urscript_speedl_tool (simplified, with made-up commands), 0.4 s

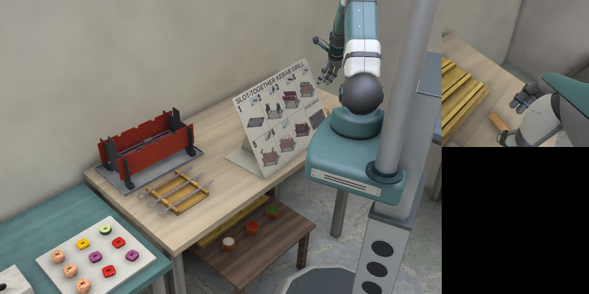R 397 893 1681, -42 91 -5, 63 33 70, 41, tips 15 19 124, 21 75 126, 4 75 125. Base. Camera 1042, -1 59 81, 100 2 0

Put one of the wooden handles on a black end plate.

speedl(in_tool([-0.048, 0.060, 0.148, 0.00, 0.00, 0.02]), a=5)
rq_move(146)
set_thumb([0.000, 0.000, 0.000])
set_index([0.000, 0.000, 0.000])
set_middle([0.000, 0.000, 0.000])
set_base([0.000, 0.000, 0.000])
